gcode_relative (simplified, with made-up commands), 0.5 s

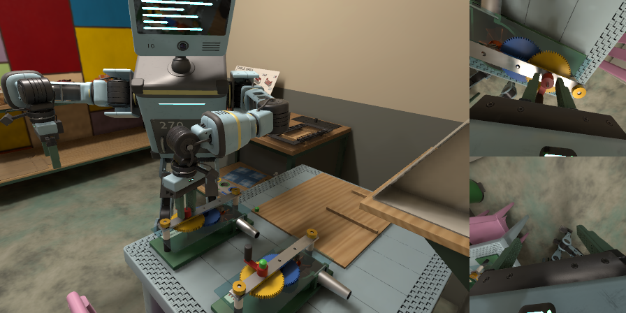R 393 -388 931, 1 0 -100, -81 -58 -1, 110. L 565 32 838, 0 0 -100, 74 -67 0, 32. Base. Camera 1263 96 1308, -91 9 -40, 9 100 2

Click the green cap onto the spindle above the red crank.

T2 G91 G1 X-24.9 Y38.5 Z47.7 A0.0 B-0.1 C-1.1 S32.4
